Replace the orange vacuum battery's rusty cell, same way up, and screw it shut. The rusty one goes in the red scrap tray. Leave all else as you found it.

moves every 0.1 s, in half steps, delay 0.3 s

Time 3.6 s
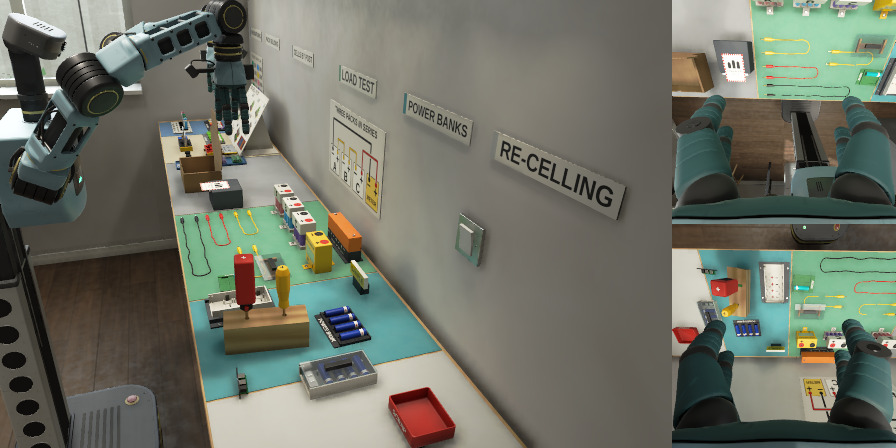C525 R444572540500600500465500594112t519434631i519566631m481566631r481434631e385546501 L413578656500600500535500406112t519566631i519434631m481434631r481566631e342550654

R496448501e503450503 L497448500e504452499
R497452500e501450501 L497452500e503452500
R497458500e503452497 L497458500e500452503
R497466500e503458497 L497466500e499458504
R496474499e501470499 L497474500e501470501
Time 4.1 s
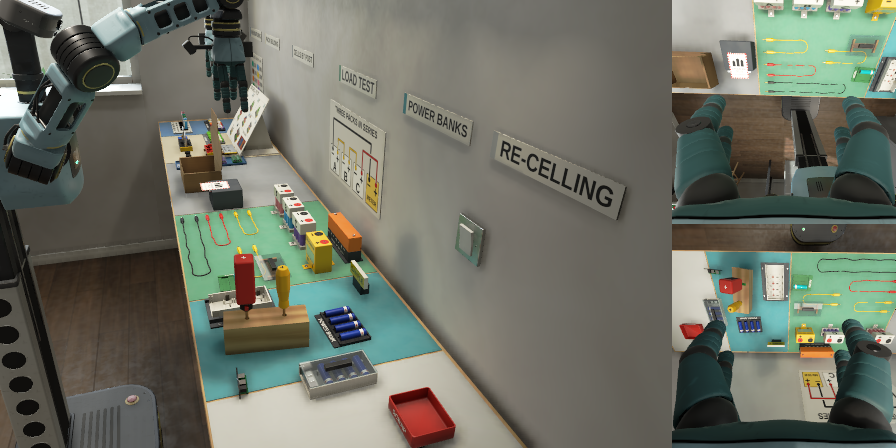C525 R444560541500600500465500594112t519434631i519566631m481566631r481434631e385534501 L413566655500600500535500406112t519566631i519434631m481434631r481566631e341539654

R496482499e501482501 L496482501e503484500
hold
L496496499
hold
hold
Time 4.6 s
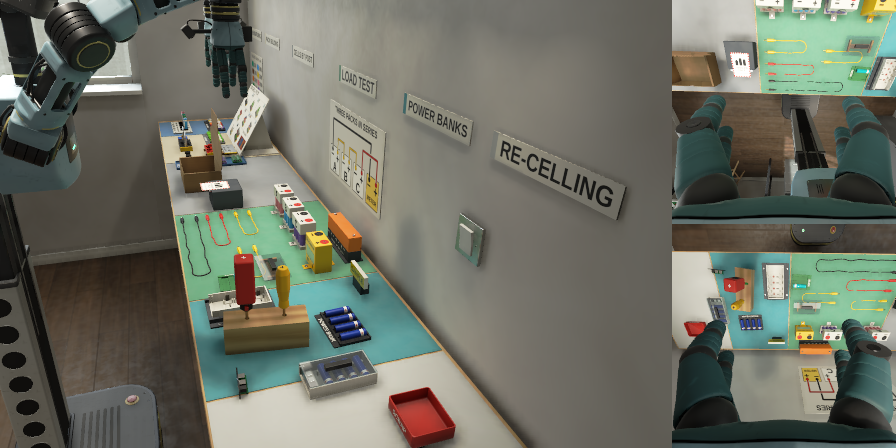C525 R444553540500600500465500594112t519434631i519566631m481566631r481434631e385526499 L413559656500600500535500406112t519566631i519434631m481434631r481566631e341530654

hold
B501499499
B505495494
B512488486
B520479476
B527471467
B533464459
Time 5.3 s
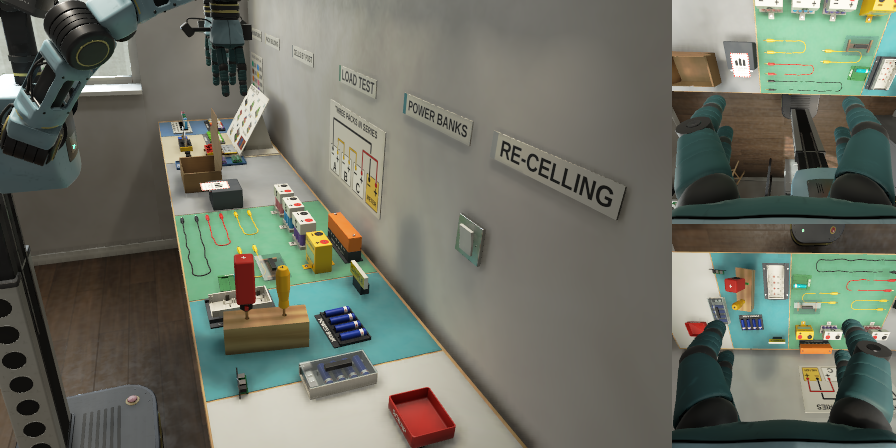C525 R444552540500600500466500594112t519434631i519566631m481566631r481434631e385525499 L414558655500600500534500406112t519566631i519434631m481434631r481566631e342529654

B538459453
B542454449
B544452446
B544451445
B543452446
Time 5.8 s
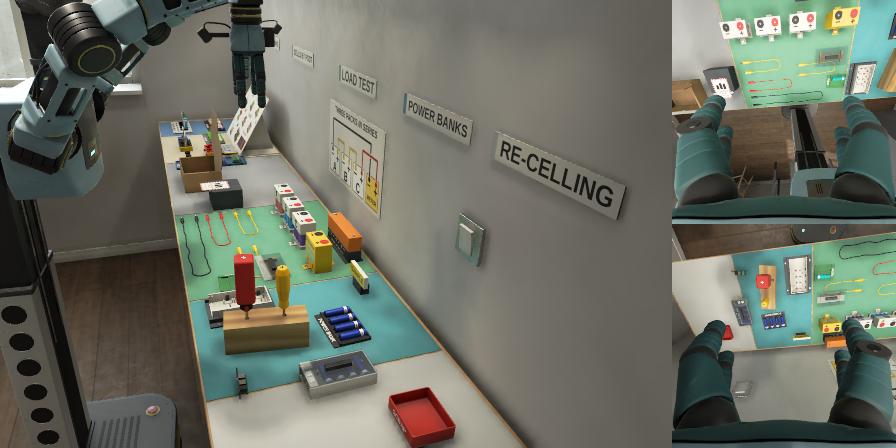C525 R460553511500600500478500598112t519434631i519566631m481566631r481434631e396526478 L446559629500600500522500402112t519566631i519434631m481434631r481566631e374530637

B541454449
B538458453
B533464458
B527471466
B521478475
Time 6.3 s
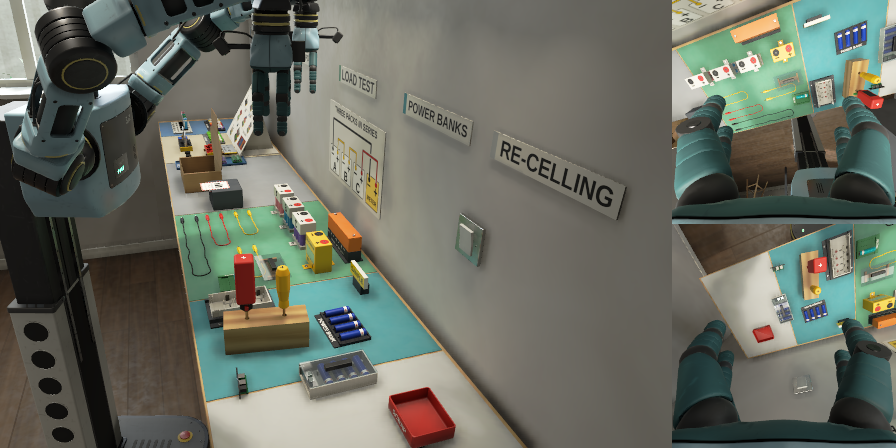C525 R477553463500600500498500600112t519434631i519566631m481566631r481434631e407525444 L486559582500600500502500400112t519566631i519434631m481434631r481566631e417529605

B514486484
hold
hold
hold
hold
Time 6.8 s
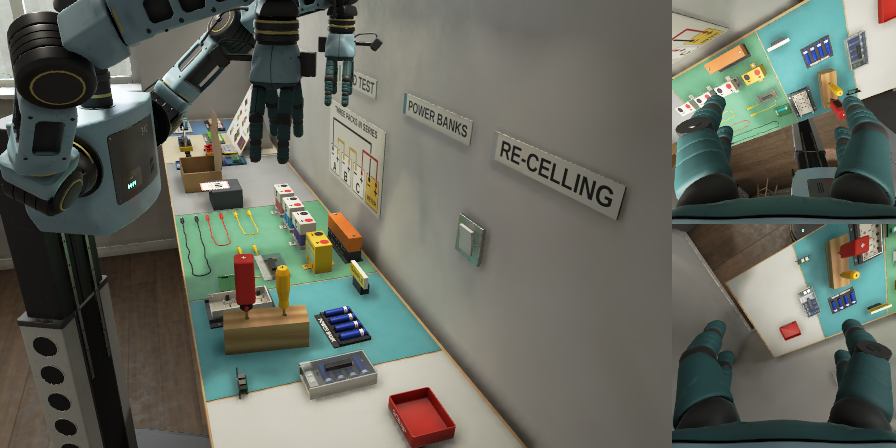C525 R481553434500600500510500600112t519434631i519566631m481566631r481434631e409525424 L504558550500600500490500401112t519566631i519434631m481434631r481566631e438529583

hold
hold
R501502496
hold
hold
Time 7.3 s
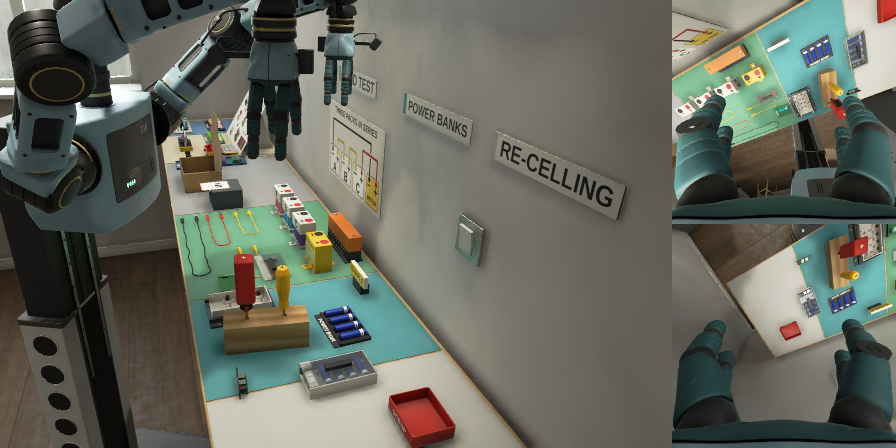C525 R480552435500600500510500600112t519434631i519566631m481566631r481434631e410525424 L504558552500600500490500401112t519566631i519434631m481434631r481566631e439529582

hold
hold
hold
L500528517500508500500t500494500i500506500m500506500r500494500
L499558540501518499500t500488500i500512500m500512500r500488500
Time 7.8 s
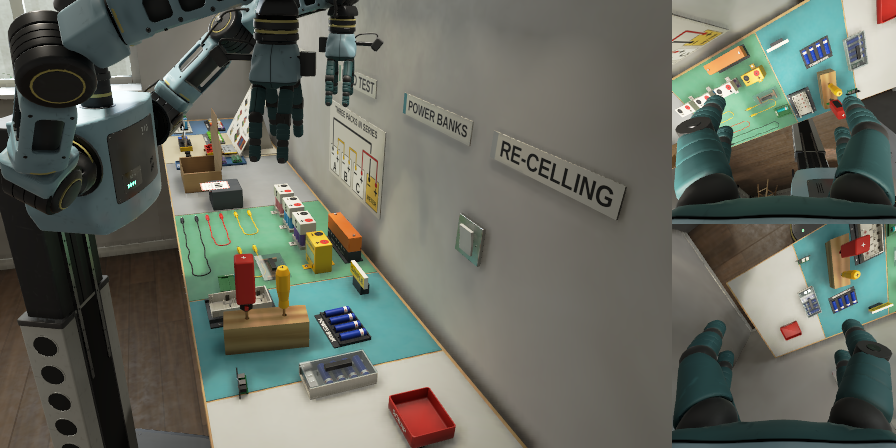C525 R481552435500600500510500600112t519434631i519566631m481566631r481434631e410525424 L504558551500600500490500401112t519566631i519434631m481434631r481566631e439529582

L500590564500530497500t500488500i500512500m500512500r500488500e497528589
L500608581501536496500t500489500i500511500m500511500r500489500e497542600
L500620586501540496500t500489500i500511500m500511500r500489500e501558602
L502624585501540496500t500489500i500511500m500511500r500489500e500564595
L503624583503542497500t500489500i500511500m500511500r500489500e500574586
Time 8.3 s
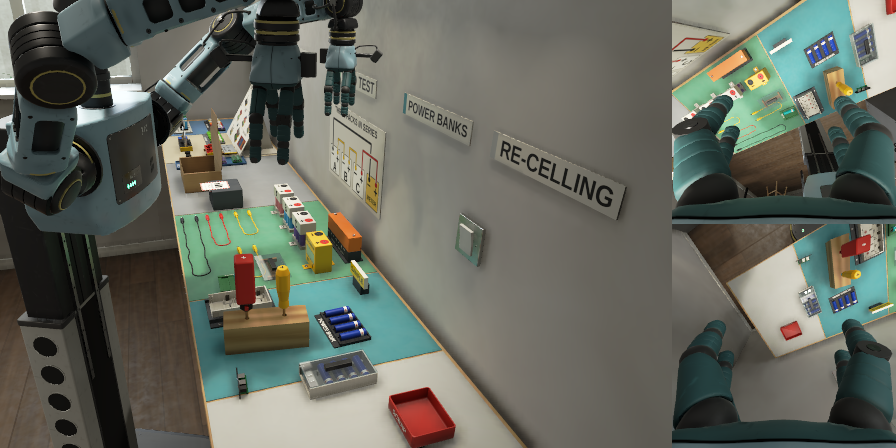C525 R481553434500600500510500600112t519434631i519566631m481566631r481434631e410525424 L505567556500600501481501402096t519556631i519443631m481443631r481557631e438531591

L503622581503542497500t500489500i500511500m500511500r500489500e496574576
L502624582503540497500t500496500i500510500m500510500r500490500e495580569
L502622582503540497500t500495500i500504500m500504500r500496500
L502624585503540497500t500499500i500500499m500500499r500500499
L503624583504540496500t500491499i500511499m500511499r500489499e487568544
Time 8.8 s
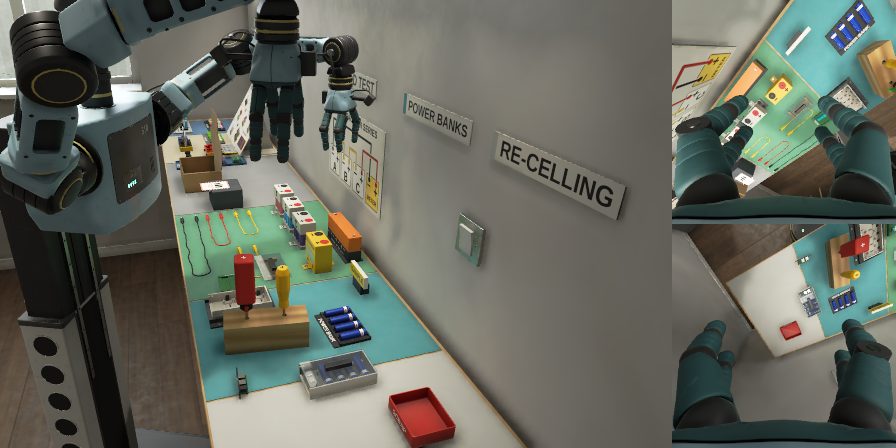C525 R481553435500600500510500600112t519434631i519566631m481566631r481434631e410526424 L506595576503600502451503413065t519540631i519458631m481458631r481542631e437545612

L502624582504540496500t500499500i500501500m500501500r500499500e484564538
L502622582504540496500t500491498i500515498m500515498r500485498
L503622583504540496500t500503500i500497500m500497500r500503500
L503622583506540497500i500497500m500497500r500503500
L502618579506540497500e498552510
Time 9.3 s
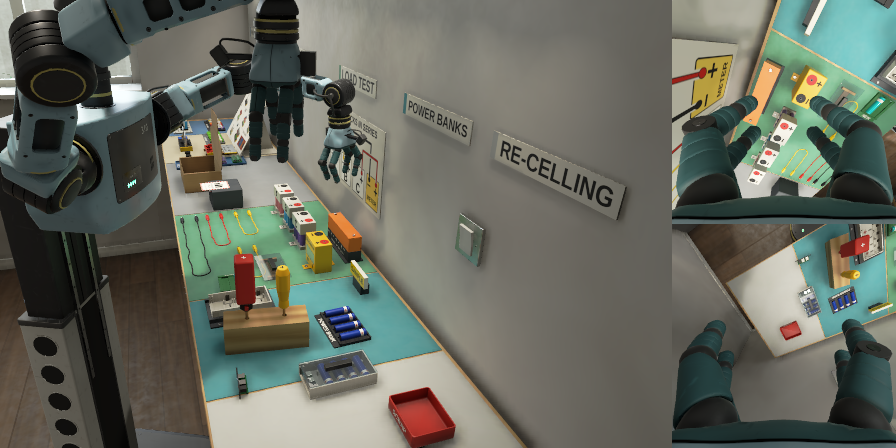C525 R481552435500600500510500600112t519434631i519566631m481566631r481434631e410525424 L507623594506600502426506433048t519532631i519468631m481468631r481533631e434561624

L502612574506536497500
L502594554503526497500
L504574535503516497500
L501544516
L499518504501504499500
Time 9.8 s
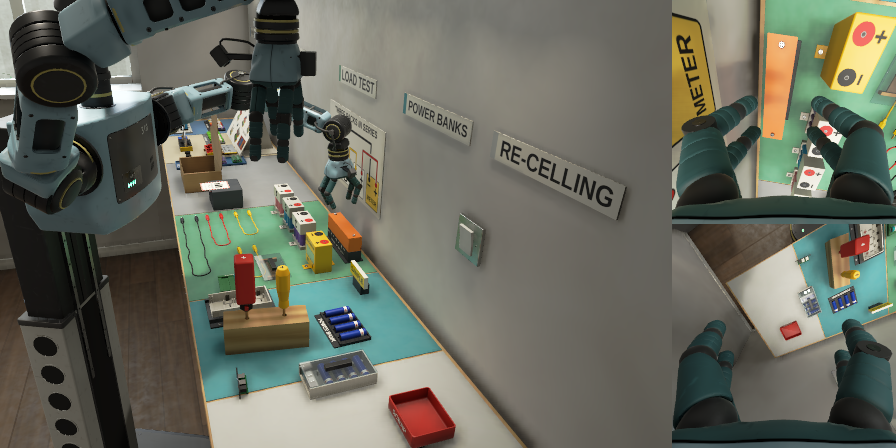C525 R481552435500600500510500600112t519434631i519566631m481566631r481434631e410525424 L509650613508600503409509458053t519535631i519466631m481466631r481534631e432573628

hold
hold
L499496499
L500500497
L507514490499500499500
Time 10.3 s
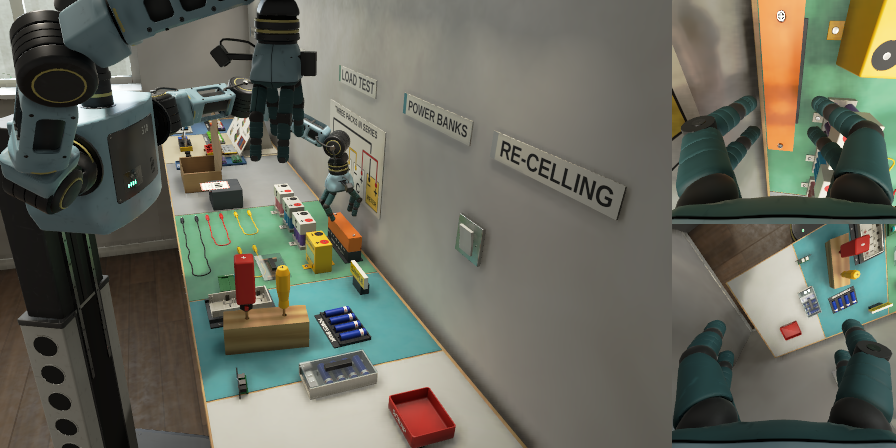C525 R481552435500600500510500600112t519434631i519566631m481566631r481434631e410525424 L509661617509600504407510466053t519535631i519465631m481465631r481535631e434577627

L512532483499502499500
L512548486
L509556492
L504550499
L501538501
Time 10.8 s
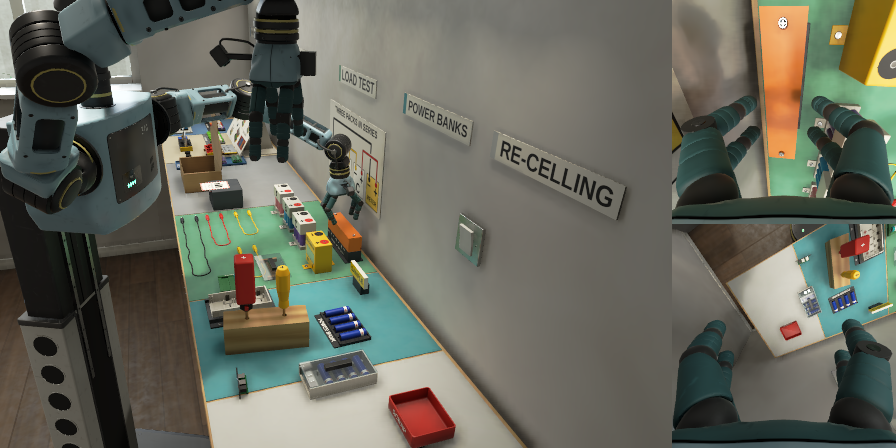C525 R481552435500600500510500600112t519434631i519566631m481566631r481434631e410525424 L511664616510599503406510466053t519535631i519465631m481465631r481535631e435578626

L500520500
L497508500
hold
hold
hold
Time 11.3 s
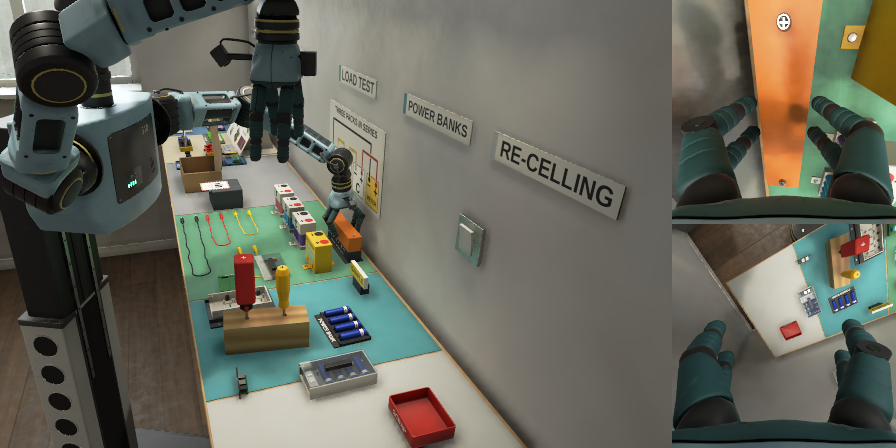C525 R481552435500600500510500600112t519434631i519566631m481566631r481434631e410525424 L512674616510599503406510467053t519535631i519465631m481465631r481535631e439582622

hold
L497496497
hold
L496496499
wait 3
Lt500495500i500505500m500505500r500495500
hold
Lt500495500i500505500m500505500r500495500
Lt500495500i500505500m500505500r500495500
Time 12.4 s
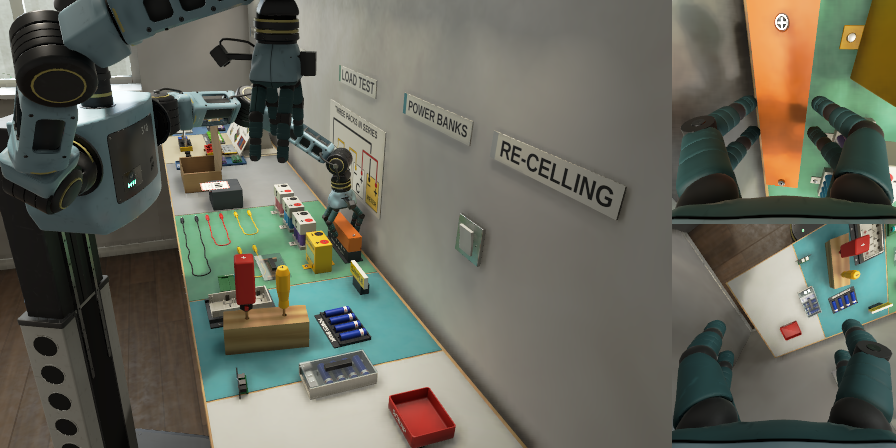C525 R481552435500600500510500600112t519434631i519566631m481566631r481434631e410525424 L512673615510599503406510467053t519535631i519465631m481465631r481535631e439582623

Lt500495500i500505500m500505500r500495500
Lt500495500i500505500m500505500r500495500
Lt500501500i500501500m500501500r500499500
Lt500488497i500518495m500518495r500483495
Lt500477491i500535485m500535485r500466485
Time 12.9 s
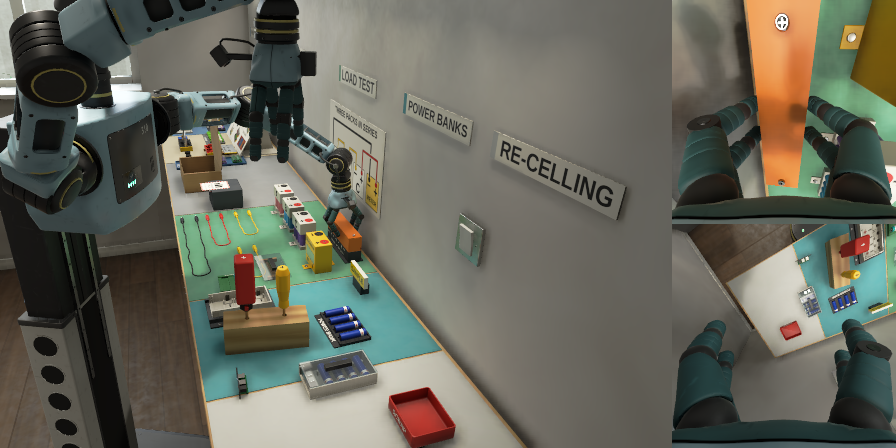C525 R481552435500600500510500600112t519434631i519566631m481566631r481434631e410525424 L512673615510599503406510467040t519528631i519472631m481472631r481528631e439582623

Lt500468485i500545474m500546474r500455474
Lt500469486i500544475m500544475r500456475
Lt500470487m500544475r500457476
Li500544475
Lt500471487
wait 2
L499484499
L499470499
L499448499
L496432499
L494416497
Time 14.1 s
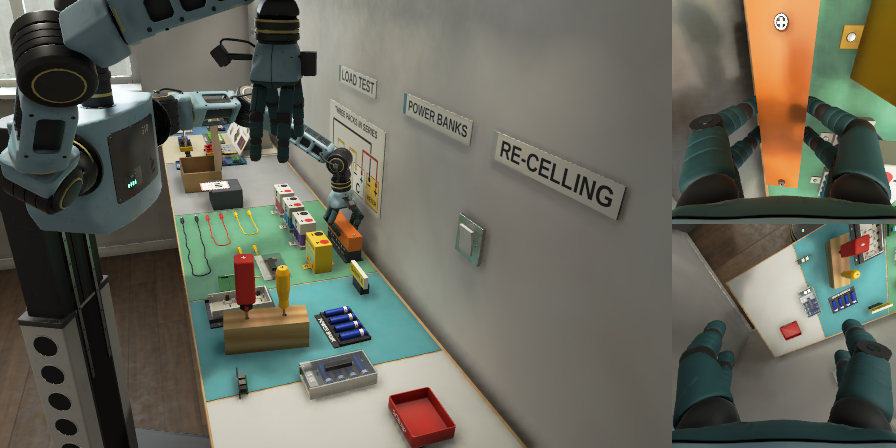C525 R481552435500600500510500600112t519434631i519566631m481566631r481434631e410525424 L512673616510599503406510467035t519525630i519474631m481474631r481525630e439582623

L494410497
L497410497
L497414494e491472506
L495420483500494500500e494470503
L488430464500484500500
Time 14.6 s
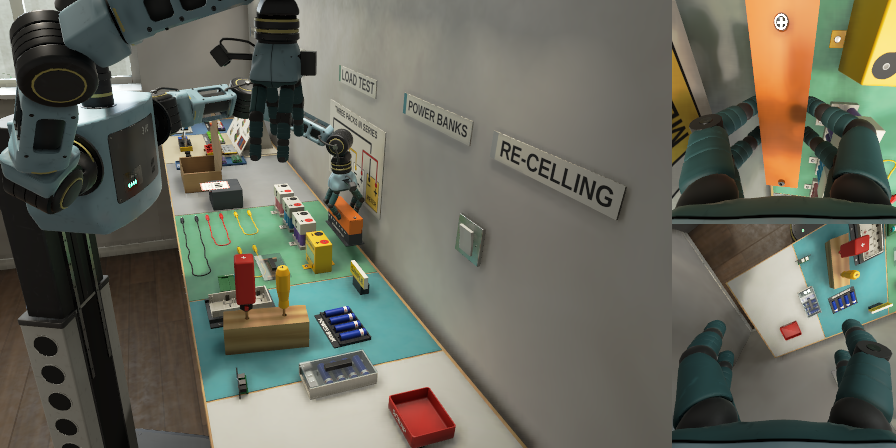C525 R481552435500600500510500600112t519434631i519566631m481566631r481434631e410525424 L512657616510599503406511467035t519525630i519474631m481474631r481525630e435577626

L478452432501468501500
L469476405500456503500
L465492386499448501500
L464496382499444501500
L465496381499444501500e533482468
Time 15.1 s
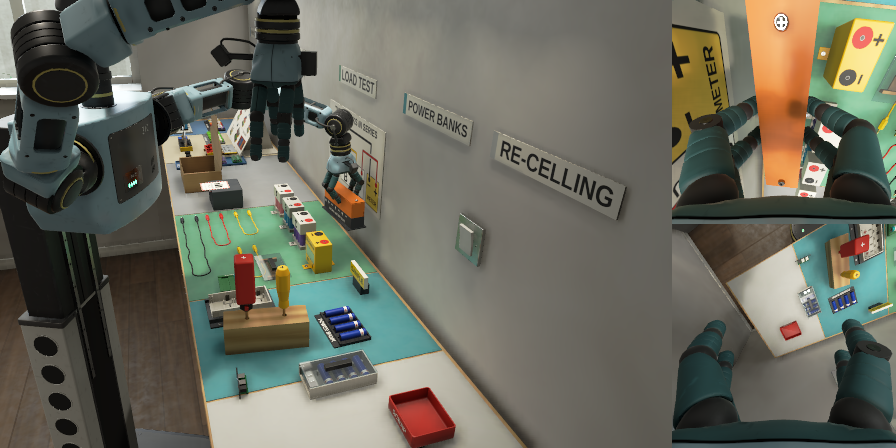C525 R481552435500600500510500600112t519434631i519566631m481566631r481434631e410525424 L510643608509599504411510455035t519525630i519474631m481474631r481525630e432571628

L464496382499444501500
L464496382500444500500
L462496383500442500500
L464498385500442500500
L464502385500444500500
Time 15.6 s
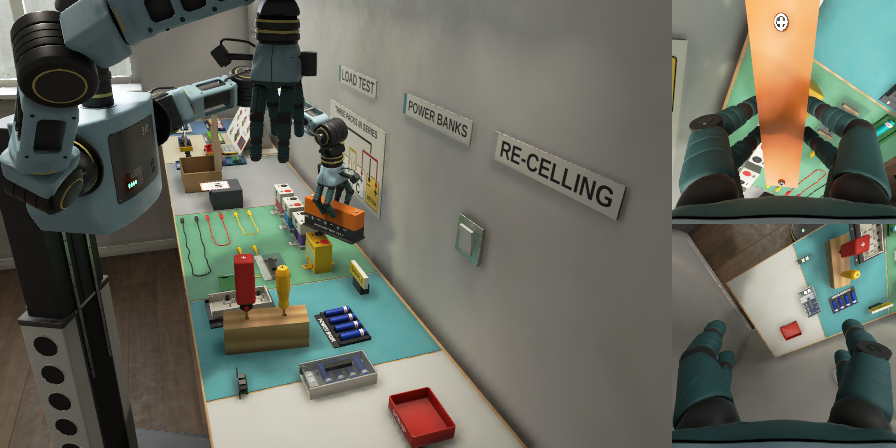C525 R481553435500600500510500600112t519434631i519566631m481566631r481434631e410526424 L502644582506600507438510422035t519525630i519474631m481474631r481525630e438568623

L465510386500446500500e549490427
L466520391501448499500
L473534418501460499500
L481540446500474500500
L490530476499486499500
